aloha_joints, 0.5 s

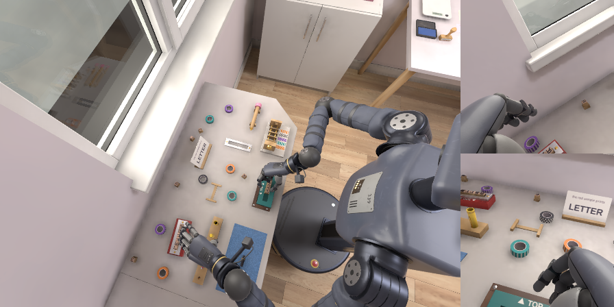R joints 45 30 -73 133 21 -79 94, 379 47 846, -7 50 -86, 99 10 -2, 20, tips 15 23 124, 15 72 126, 7 43 69, -10 41 61, -22 40 55. L joints 5 45 11 126 47 -67 22, 519 321 934, 36 -22 -91, -93 1 -37, 96, tips 15 12 123, 21 -106 124, 4 -106 125, -13 -107 122, -28 -104 102. Torso joints 623. Base. Camera 407 282 1720, 18 -32 -93, -90 -44 -2
[0.088, 0.784, 0.192, 2.194, 0.827, -1.169, 0.392, 1.00, 0.015, 0.012, 0.123, 0.021, -0.106, 0.124, 0.004, -0.106, 0.125, -0.013, -0.107, 0.122, -0.028, -0.104, 0.102, 0.791, 0.517, -1.283, 2.329, 0.364, -1.377, 1.647, 0.21, 0.015, 0.023, 0.124, 0.015, 0.072, 0.126, 0.007, 0.043, 0.069, -0.010, 0.041, 0.061, -0.022, 0.040, 0.055, 0.623, 0.000, 0.000, 0.000]

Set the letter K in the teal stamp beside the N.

[0.086, 0.784, 0.192, 2.194, 0.827, -1.168, 0.391, 1.00, 0.015, 0.012, 0.123, 0.021, -0.106, 0.124, 0.004, -0.106, 0.125, -0.013, -0.107, 0.122, -0.028, -0.104, 0.102, 0.943, 0.320, -1.290, 2.144, 0.309, -1.754, 1.679, 0.21, 0.015, 0.022, 0.124, 0.015, 0.072, 0.126, 0.007, 0.043, 0.073, -0.010, 0.039, 0.065, -0.022, 0.039, 0.059, 0.623, 0.000, 0.000, 0.000]
